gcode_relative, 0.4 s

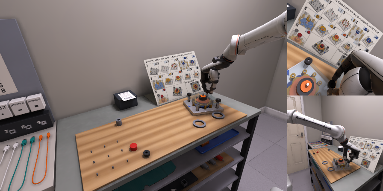R 584 -386 890, -1 2 -100, 94 -34 -2, 11, tips 21 43 177, 22 88 178, 9 63 99, -14 59 89, -30 57 80. Base. Camera 187 414 1257, 71 -56 -42, -65 -76 -8

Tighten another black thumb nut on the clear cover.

G91 G1 X0.0 Y-0.1 Z-0.3 A0.0 B0.0 C0.0 S8.7
M100 (thumb) -17.2 5.9 0.1
M100 (index) 17.4 -4.7 0.0
